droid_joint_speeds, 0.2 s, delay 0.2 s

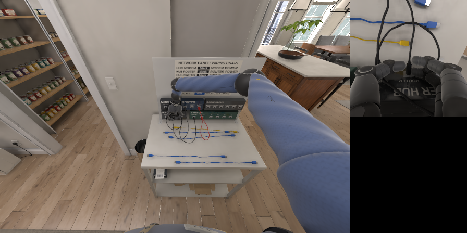R joints 89 14 -109 72 -65 3 60, 912 7 85, 8 8 -99, 0 100 8, 12, tips 0 -18 159, 15 16 160, -15 16 160. Torso joints 855. Base. Head 0 42. Camera 144 -4 817, 74 0 -67, 0 -100 0

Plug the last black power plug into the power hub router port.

[0.00, 0.01, 0.00, 0.01, 0.00, 0.00, 0.00, 0.87, 0.000, 0.000, 0.000, 0.000, 0.000, 0.000, 0.000, 0.006, 0.000, 0.000, -0.002, 0.000, 0.00, 0.00, 0.00]
